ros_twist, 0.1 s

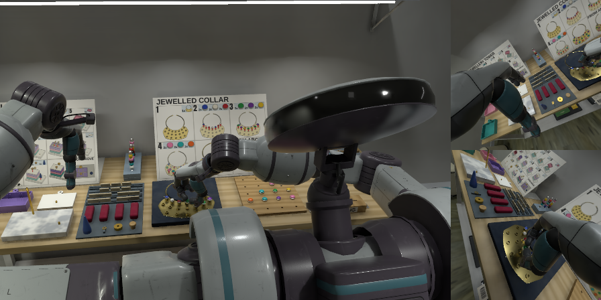R 699 194 45, 5 3 -100, 77 63 6, 0, tips 24 42 134, 27 70 136, 9 55 79. L 603 496 251, 0 0 -100, -100 0 0, 119, tips 21 14 152, 30 -130 154, 6 -130 154. Base. Camera -352 283 795, 87 -17 -47, -18 -98 2

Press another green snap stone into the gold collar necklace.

right_twist: {linear: {x: 0.004, y: 0.001, z: -0.018}, angular: {x: 0.02, y: -0.01, z: 0.00}}
right_gripper: {position: 0.001}
right_thumb: {thumb_x: 0.000, thumb_y: 0.000, thumb_z: 0.000}
right_index: {index_x: 0.000, index_y: 0.000, index_z: 0.000}
right_middle: {middle_x: 0.000, middle_y: 0.000, middle_z: 0.000}
left_twist: {linear: {x: 0.000, y: 0.000, z: 0.000}, angular: {x: 0.00, y: 0.00, z: 0.00}}
left_gripper: {position: 0.119}
left_thumb: {thumb_x: 0.000, thumb_y: 0.000, thumb_z: 0.000}
left_index: {index_x: 0.000, index_y: 0.000, index_z: 0.000}
left_middle: {middle_x: 0.000, middle_y: 0.000, middle_z: 0.000}
cmd_vel: {linear: {x: 0.000, y: 0.000}, angular: {z: 0.00}}
